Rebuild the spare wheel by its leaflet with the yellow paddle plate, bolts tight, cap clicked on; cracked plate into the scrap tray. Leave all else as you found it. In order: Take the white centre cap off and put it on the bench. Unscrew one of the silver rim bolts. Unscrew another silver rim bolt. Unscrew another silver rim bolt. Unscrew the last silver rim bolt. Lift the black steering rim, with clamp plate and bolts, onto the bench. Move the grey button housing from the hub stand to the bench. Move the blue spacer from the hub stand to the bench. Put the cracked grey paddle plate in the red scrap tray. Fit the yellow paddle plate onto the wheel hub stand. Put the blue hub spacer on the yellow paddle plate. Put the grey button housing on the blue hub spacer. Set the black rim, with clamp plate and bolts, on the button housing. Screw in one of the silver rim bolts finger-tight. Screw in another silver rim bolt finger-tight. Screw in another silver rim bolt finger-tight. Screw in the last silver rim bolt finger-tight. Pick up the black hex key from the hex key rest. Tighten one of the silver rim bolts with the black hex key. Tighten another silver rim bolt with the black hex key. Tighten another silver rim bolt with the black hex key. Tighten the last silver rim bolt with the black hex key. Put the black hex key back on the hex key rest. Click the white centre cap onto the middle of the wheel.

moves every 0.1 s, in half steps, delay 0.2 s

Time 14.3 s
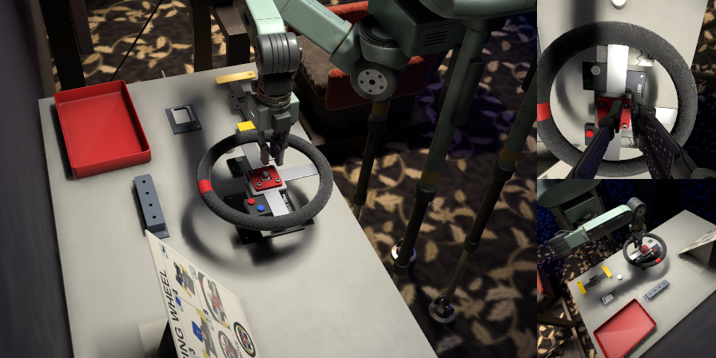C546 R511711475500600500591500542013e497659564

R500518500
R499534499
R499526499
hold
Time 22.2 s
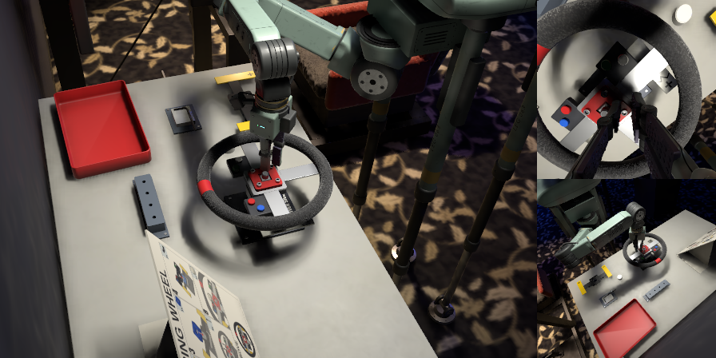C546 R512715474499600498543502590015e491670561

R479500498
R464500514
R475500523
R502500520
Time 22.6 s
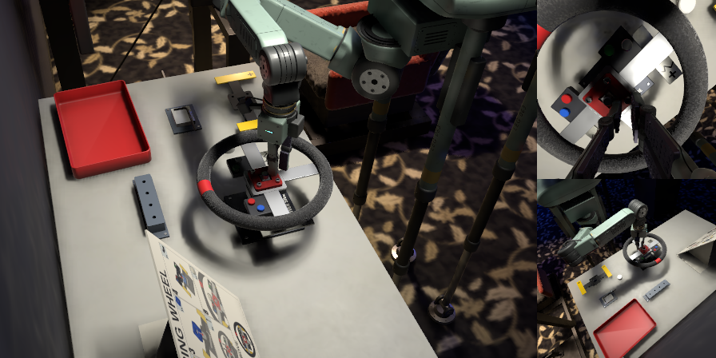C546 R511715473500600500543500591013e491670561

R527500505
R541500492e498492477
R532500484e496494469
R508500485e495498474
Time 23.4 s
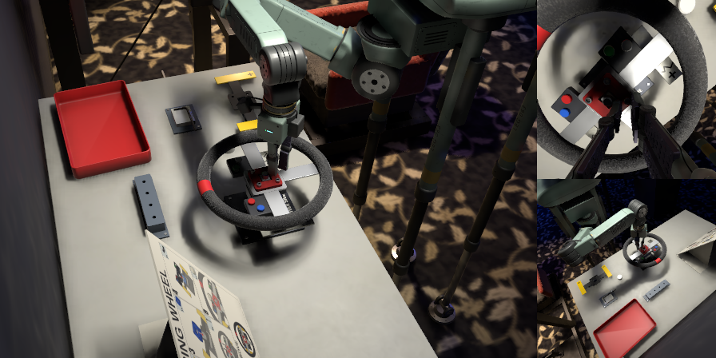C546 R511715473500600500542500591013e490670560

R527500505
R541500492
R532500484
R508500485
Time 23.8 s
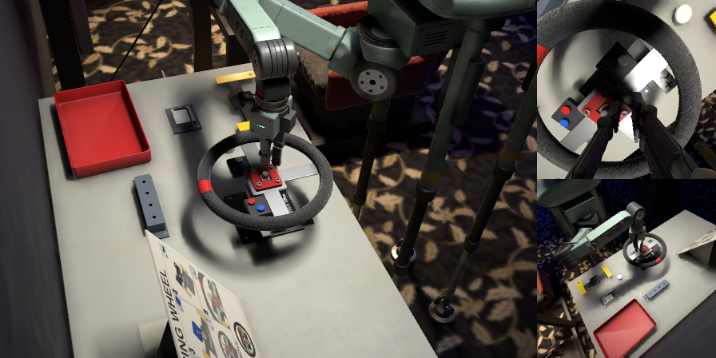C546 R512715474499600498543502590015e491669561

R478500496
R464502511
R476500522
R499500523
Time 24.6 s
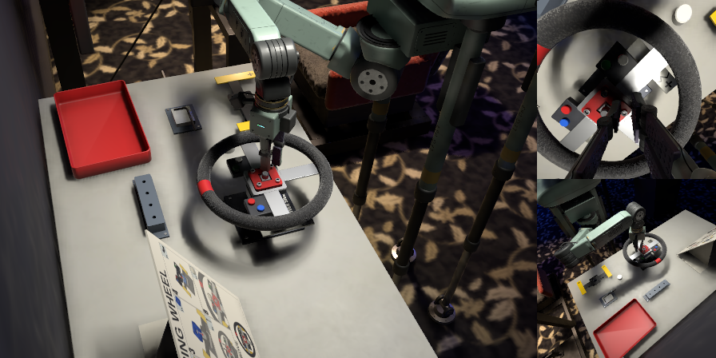C546 R512715474500600499543501590015e491670561

R493500493
R490502504
hold
hold
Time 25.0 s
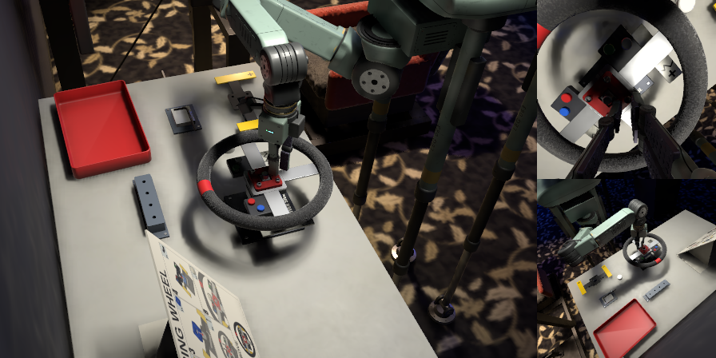C546 R513715472500600500543500591013e491669559

hold
R500500500500500500494
hold
hold
hold
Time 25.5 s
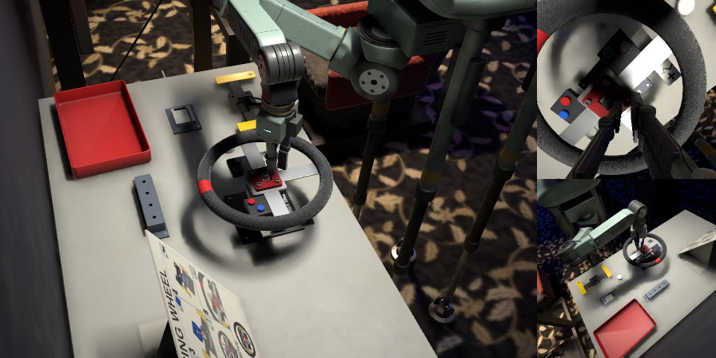C546 R513715473500600500542500591011e491669559

hold
hold
R500498500
R500494500
R500492500
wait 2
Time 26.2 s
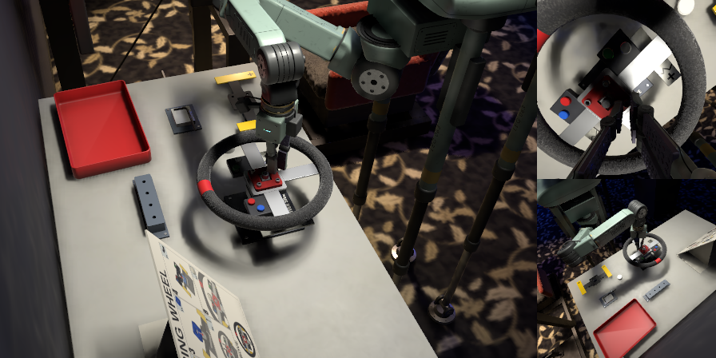C546 R513715473500600500542500591009e491669559

hold
R500496500
R500498500500500500504
hold
R499500501
R487500507
R477500513
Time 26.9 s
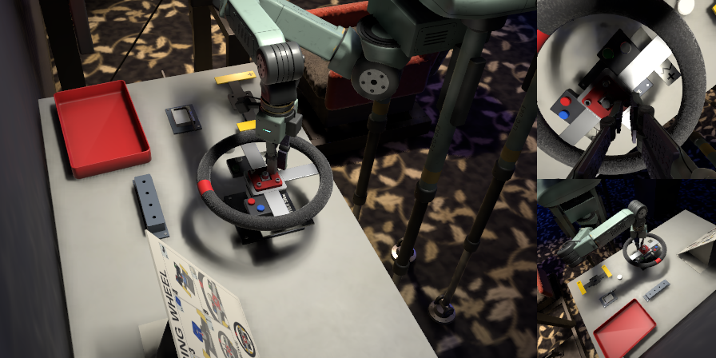C546 R513715473500600500543500591013e491669560

R484502518
R504502516
R525500504501500501500
R540500490
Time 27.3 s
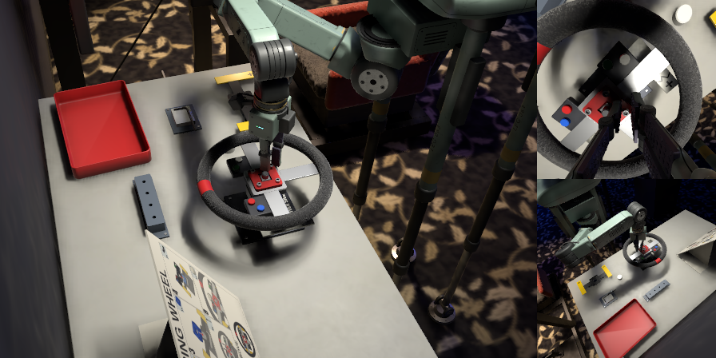C546 R509715475500600499543501590015e491670563

R530500483
R505500485
R476500498
R464502514e498518518
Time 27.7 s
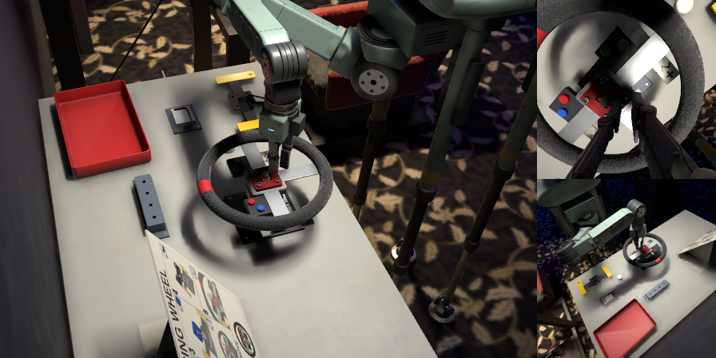C546 R514715473499600500543501590013e491668559

R478500523
R502500520
R525500504
R542500489
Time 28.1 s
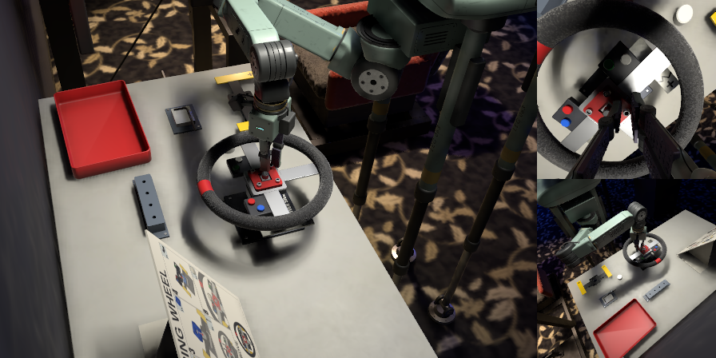C546 R509715475500600500543500590014e491671563

R535500482
R508500485
R480500496
R465500513
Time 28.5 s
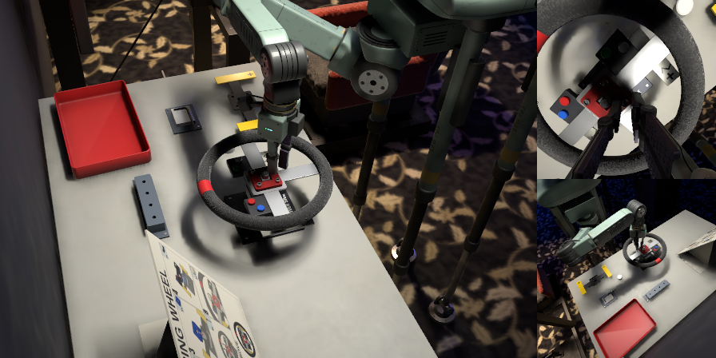C546 R514715473499600500543501590013e491668559

R476500522
R500500521
R525500504
R540500490
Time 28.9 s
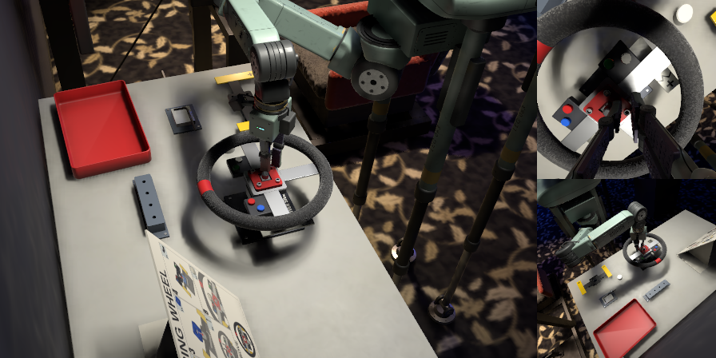C546 R509715475500600500543500590014e491670563

R532500484e494496470
R509500483
R495500494
R490500504
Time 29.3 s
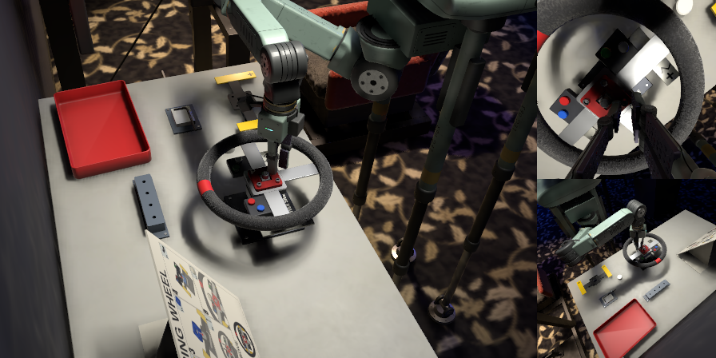C546 R514715473499600500543501590013e491669558

hold
R500500503
R500500500
R500500500500500500494
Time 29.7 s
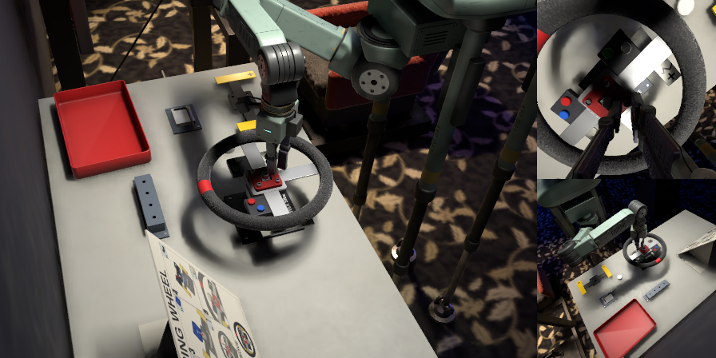C546 R513715473500600500543500590013e491669559

hold
hold
hold
hold
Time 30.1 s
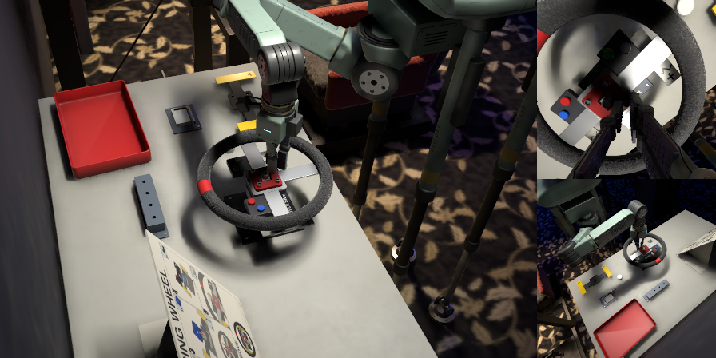C546 R513715473500600500543500590009e491669559

R500498500500500500497
hold
R500494500
hold
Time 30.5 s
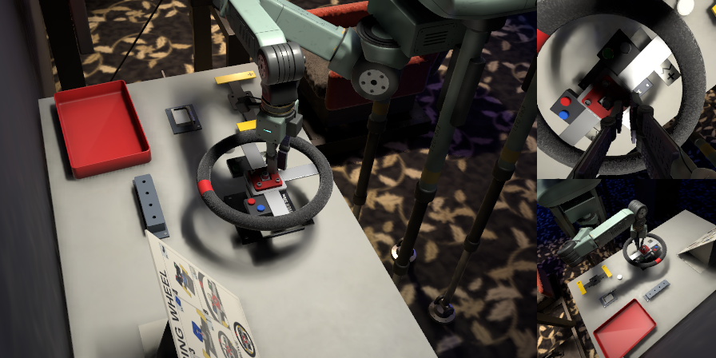C546 R513715473500600500543500590008e491669559

R500492500
hold
hold
hold
hold
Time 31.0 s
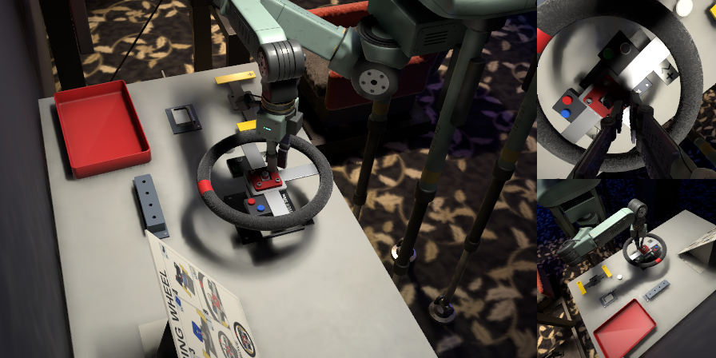C546 R513714473500600500543500590008e491669559

hold
hold
hold
R501500501
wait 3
R500504500
R500506500500500500504
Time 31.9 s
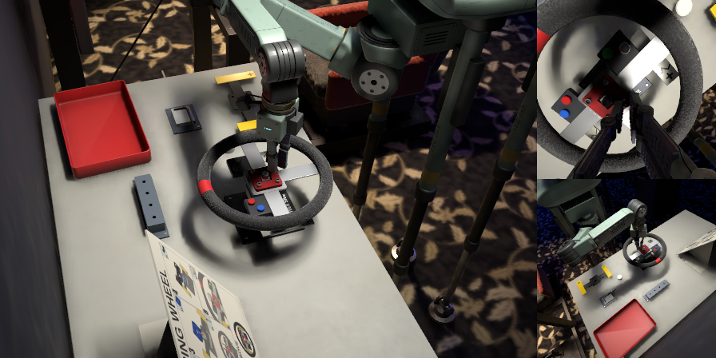C546 R513714473500600500543500590008e491669559

hold
R500498500
R499484499500498500500
R496470498500492500500
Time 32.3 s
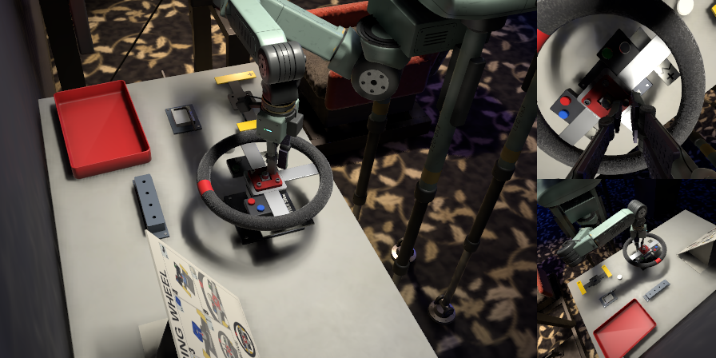C546 R513715473500600500543500590013e491669559

R486474497500472500500
R475488493500448500500
R462496488500426500500
R457500488500414500500e491518487
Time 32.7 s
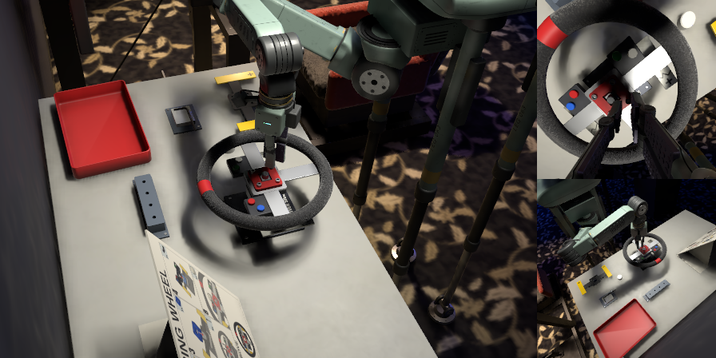C546 R510710472500600500522500597013e490670558

R462502488500420500500e496506493
R471504492501438501500e503490500
R482512495501460501500e504490504
R490518498499482501500
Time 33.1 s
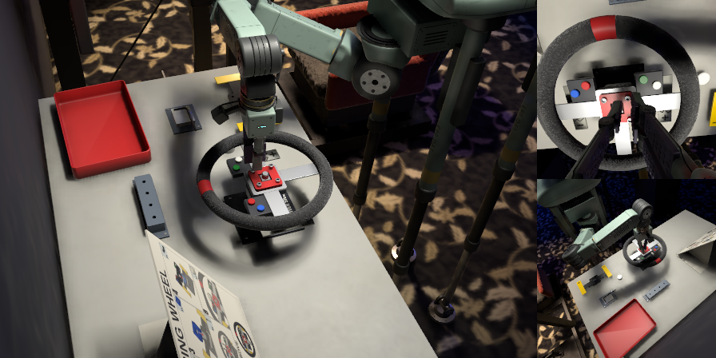C546 R502710470500600500466500594013e489672556

R497522500499494501500
R500520500
R500512500500500500500
R500504500
